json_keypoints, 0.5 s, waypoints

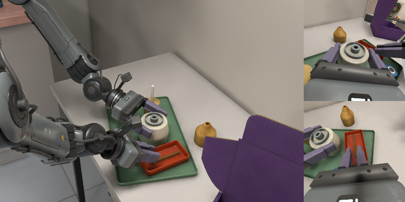R 335 -153 49, 70 40 -59, 49 -87 0, 19. L 344 -46 63, 86 -46 -23, -47 -88 0, 84. Base. Camera 319 -773 704, 1 79 -61, 100 1 4
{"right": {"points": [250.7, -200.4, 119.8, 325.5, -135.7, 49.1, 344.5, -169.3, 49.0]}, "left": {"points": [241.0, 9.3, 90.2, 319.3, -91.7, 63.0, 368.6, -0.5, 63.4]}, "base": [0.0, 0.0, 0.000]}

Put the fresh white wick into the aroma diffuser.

{"right": {"points": [255.5, -185.8, 168.5, 323.3, -117.9, 91.9, 347.5, -163.4, 90.4]}, "left": {"points": [241.1, 9.4, 90.5, 322.3, -86.1, 63.0, 365.6, -6.1, 63.3]}, "base": [-0.1, 0.2, 0.000]}
